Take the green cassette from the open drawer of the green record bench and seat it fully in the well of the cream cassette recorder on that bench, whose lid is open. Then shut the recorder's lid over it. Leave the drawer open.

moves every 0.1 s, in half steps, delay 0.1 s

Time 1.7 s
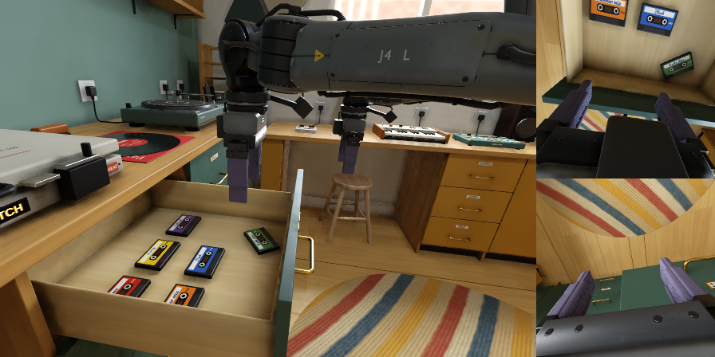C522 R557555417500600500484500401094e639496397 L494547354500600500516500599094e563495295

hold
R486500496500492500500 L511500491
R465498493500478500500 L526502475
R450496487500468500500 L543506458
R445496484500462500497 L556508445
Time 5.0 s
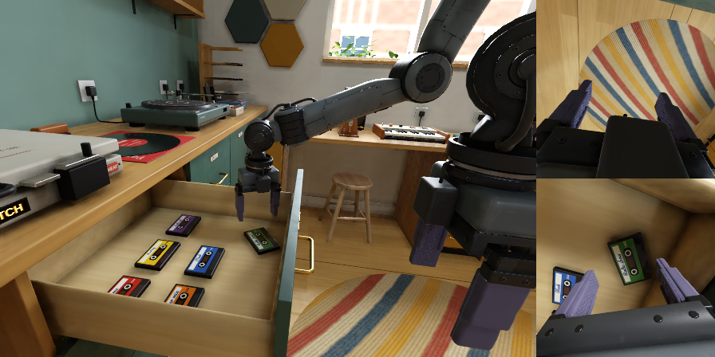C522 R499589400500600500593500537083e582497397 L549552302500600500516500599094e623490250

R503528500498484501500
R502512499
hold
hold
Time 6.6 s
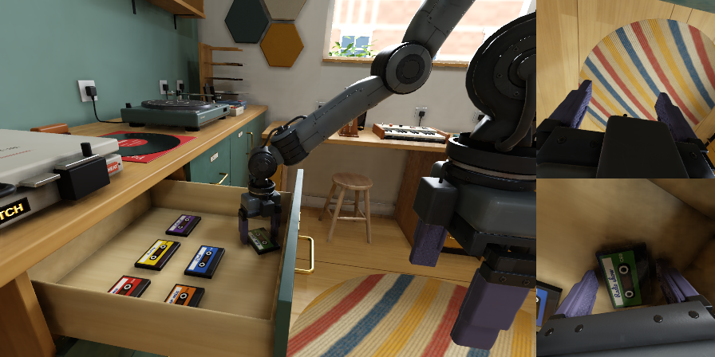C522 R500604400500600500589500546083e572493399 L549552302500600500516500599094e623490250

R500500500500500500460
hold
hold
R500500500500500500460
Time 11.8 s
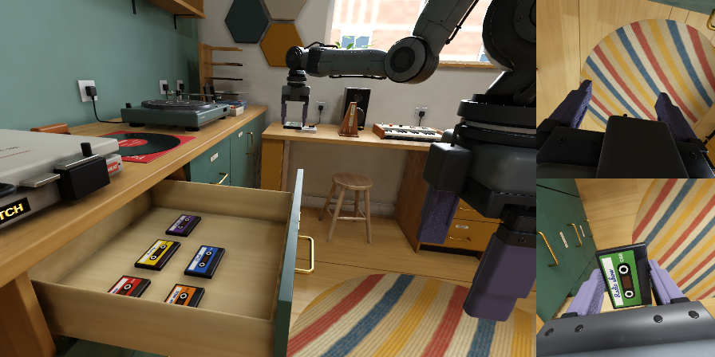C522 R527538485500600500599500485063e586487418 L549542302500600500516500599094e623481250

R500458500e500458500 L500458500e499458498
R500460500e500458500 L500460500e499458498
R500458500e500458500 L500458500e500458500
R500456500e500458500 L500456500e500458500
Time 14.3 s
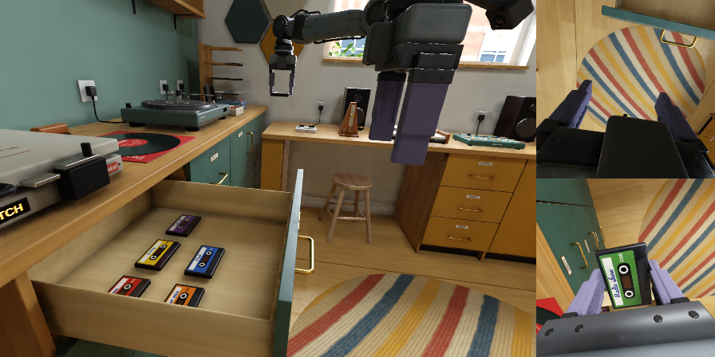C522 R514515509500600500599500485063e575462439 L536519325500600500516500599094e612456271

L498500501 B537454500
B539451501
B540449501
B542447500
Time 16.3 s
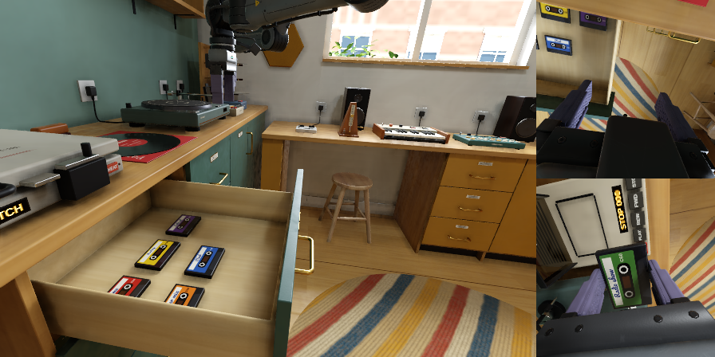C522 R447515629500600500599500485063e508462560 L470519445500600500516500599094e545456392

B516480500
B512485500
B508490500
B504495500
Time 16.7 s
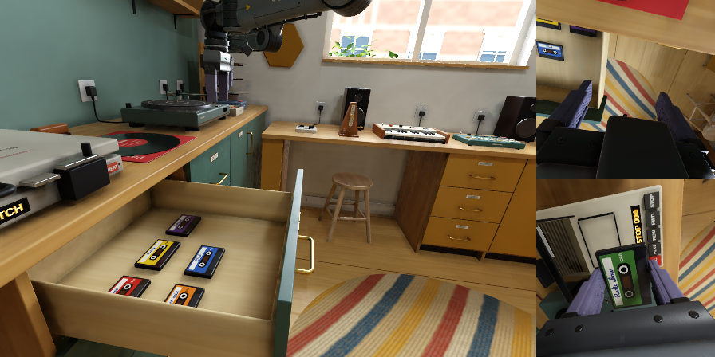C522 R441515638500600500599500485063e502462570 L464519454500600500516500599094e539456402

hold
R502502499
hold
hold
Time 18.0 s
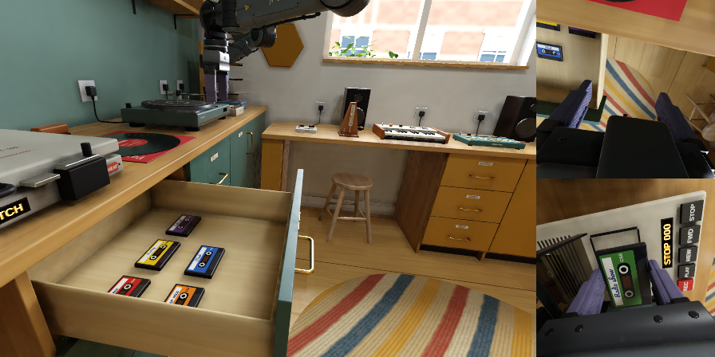C522 R433533646497600500599503484063e495456581 L464519455500600500516500599094e538456403

R494538505
R497528500
R499520498
R498510501
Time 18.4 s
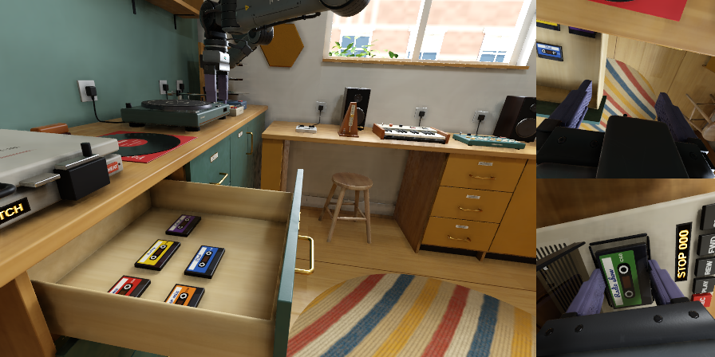C522 R432541647496600501599504484063e492453585 L464519455500600500516500599094e538456403

hold
hold
R502504499500500500510
R502504499500500500508
hold
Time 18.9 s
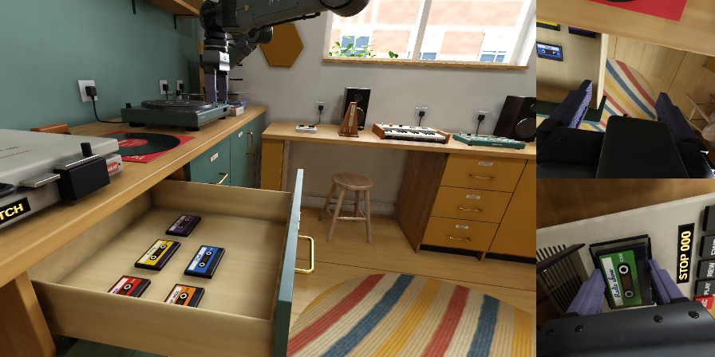C522 R431542647496600501599504484063e491452586 L464519455500600500516500599094e538456403

hold
hold
hold
R500498500
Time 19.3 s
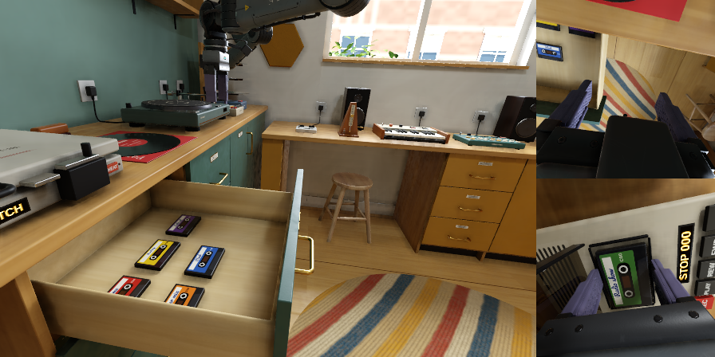C522 R432542647496600501599504484071e491452586 L464519455500600500516500599094e538456403

R502480499
R504456499
R509432498
R510416494500500500460
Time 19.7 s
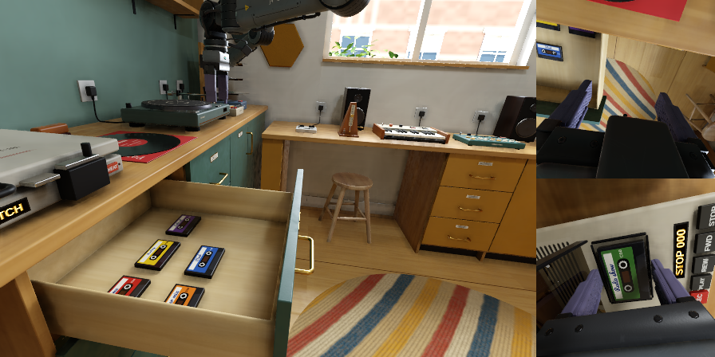C522 R432537647496600501599504484071e493454584 L464519455500600500516500599094e538456403

R507410489499500496460
R498414486498500494460
R494432487498500494500
R497456490498500494460
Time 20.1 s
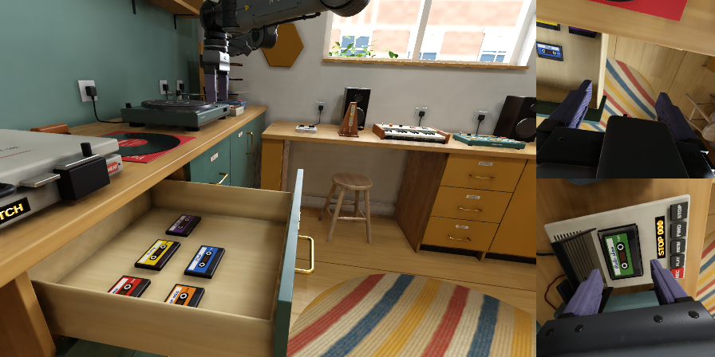C522 R433518645498600501599502484061e496457579 L464519455500600500516500599094e538456403

R498478494497500497460
R499492498500500500468
hold
hold
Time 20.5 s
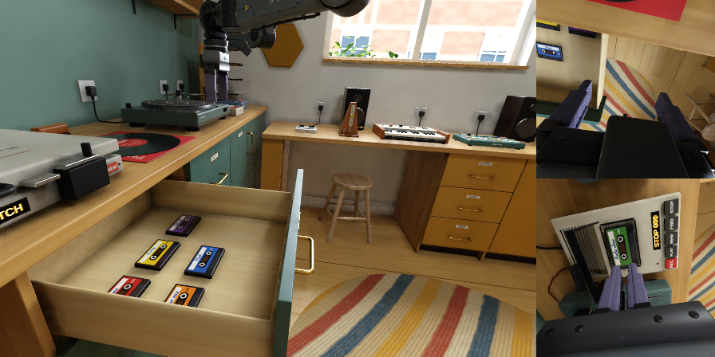C522 R433512643500600500599500484003e495457578 L464519455500600500516500599094e538456403

hold
hold
R475490505
R452480509
R435474513
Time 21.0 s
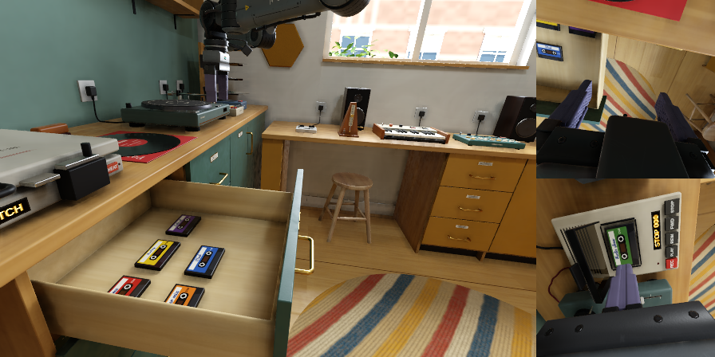C522 R431512644500600500599500484000e493456579 L464519455500600500516500599094e538456403

R429478512
R427488512
R431498511
R447514508
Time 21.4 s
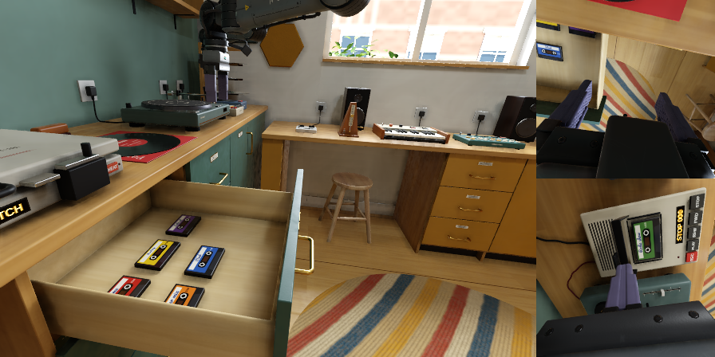C522 R416508646500600500599500484000e483448586 L464519455500600500516500599094e538456403

R464526504
R490534501
R512536498e502508493
R530524496
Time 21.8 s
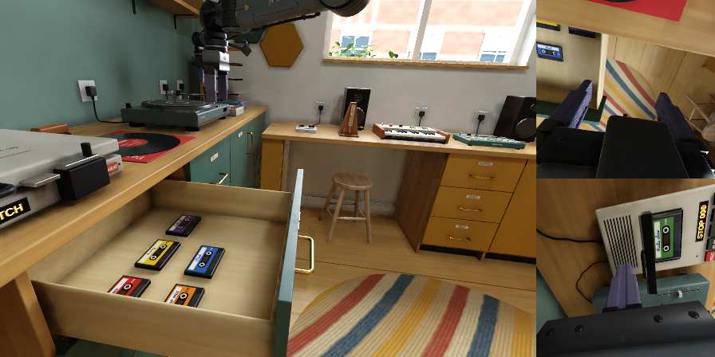C522 R408513647500600500599500484000e477441590 L464519455500600500516500599094e538456403

R540508492
R553502492
R560506491
R562514490
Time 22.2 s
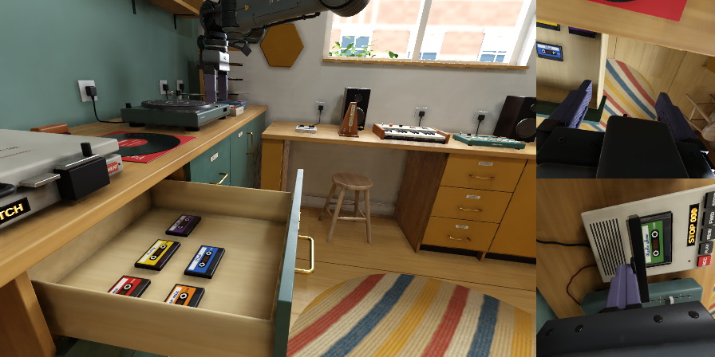C522 R416515646500600500599500484000e483448586 L464519455500600500516500599094e538456403

R562520490499500498500
R559528490
R553536492
R546546493
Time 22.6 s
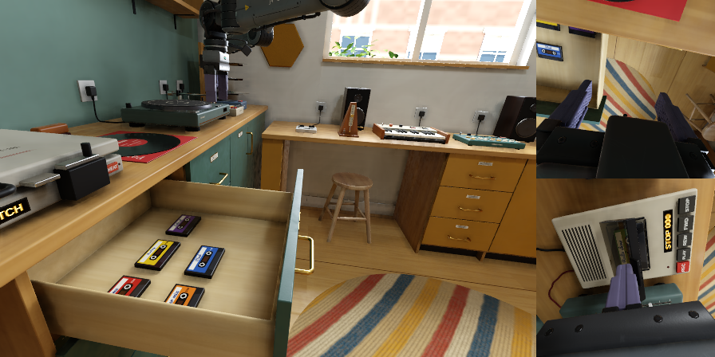C522 R431520644500600500599500484000e495457579 L464519455500600500516500599094e538456403

R539550493
R529550494
R520546496
R513538497
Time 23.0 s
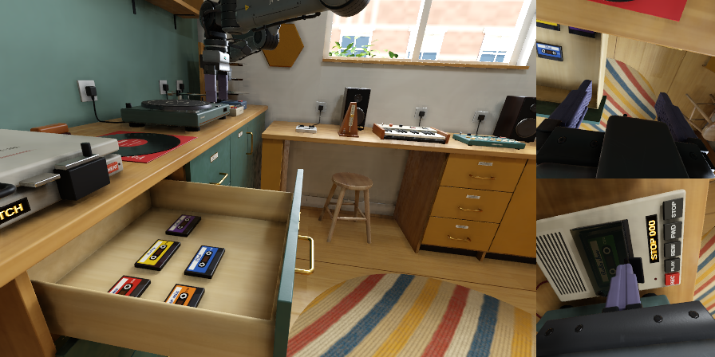C522 R439531642500600500599500484000e499459578 L464519455500600500516500599094e538456403

R507530499
R504526499
R503524500
R503514500
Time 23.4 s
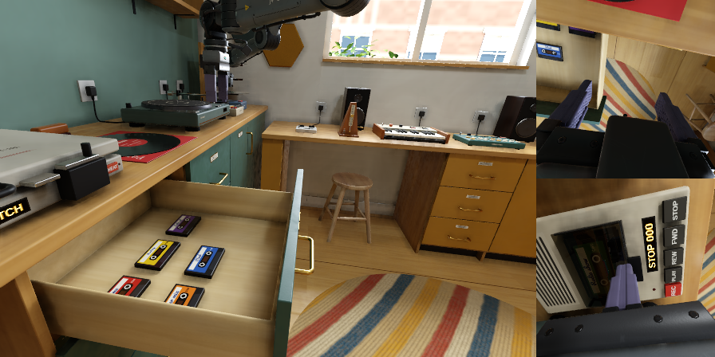C522 R440537642500600500599500484000e500459579 L464519455500600500516500599094e538456403

hold
hold
R500486500
R501464502500500500540
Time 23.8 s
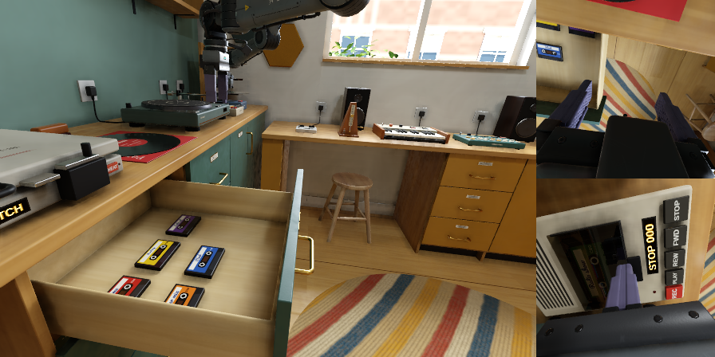C522 R441538642500600499599499484000e500459579 L464519455500600500516500599094e538456403

R503444500500500500540
R509434498500500500540
R513434497500500500540
R514440498500500500540
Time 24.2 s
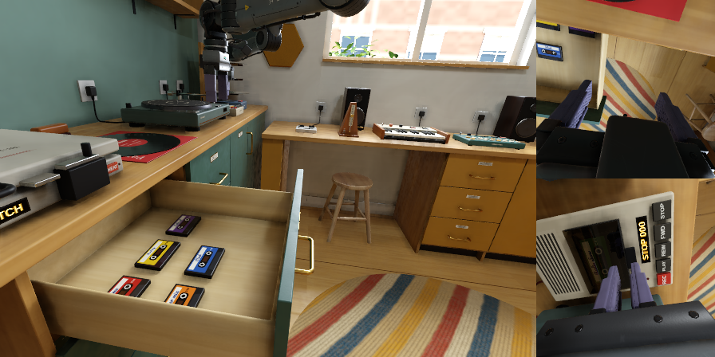C522 R442526642500600500599500484025e501460576 L464519455500600500516500599094e538456403

R512454498500500500540
R510470499500500500540
R506486498499500498533
hold
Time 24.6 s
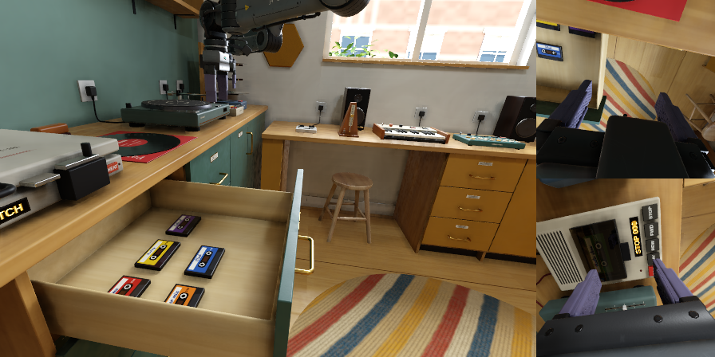C522 R444517642500600500599500484082e502461573 L464519455500600500516500599094e538456403

R500500500
hold
hold
hold
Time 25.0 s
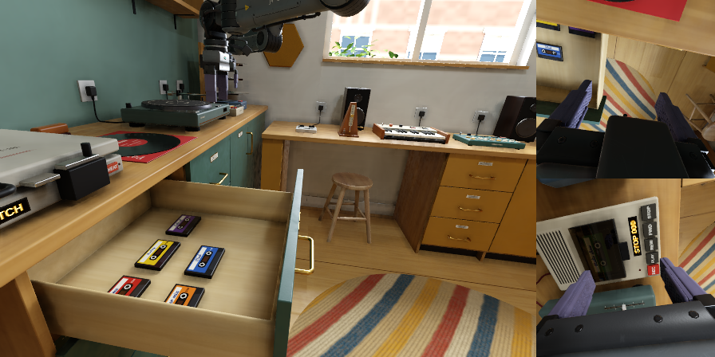C522 R444517642500600500599500484094e502461573 L464519455500600500516500599094e538456403

hold
hold
hold
hold
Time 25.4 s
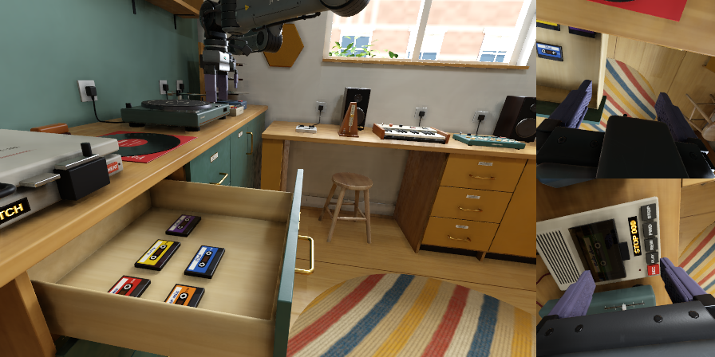C522 R444517642500600500599500484094e502461573 L464519455500600500516500599094e538456403

done
